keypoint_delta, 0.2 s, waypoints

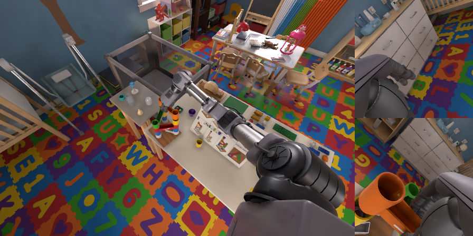R -56 670 497, -13 98 13, -73 0 -68, 26, tips 15 25 124, 22 66 125, 5 65 126, -12 43 55, -28 40 51. L -321 762 -290, -7 100 5, 98 6 17, 96, tips 15 12 123, 26 -105 124, 5 -106 125, -16 -106 122, -40 -102 103. Base. Head -56 58. Camera 924, 0 84 54, 100 0 0

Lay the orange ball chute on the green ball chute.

R500513501491501489513501508t502521494i499490497m500488495r500499501l500500500 L500500500 B500500500
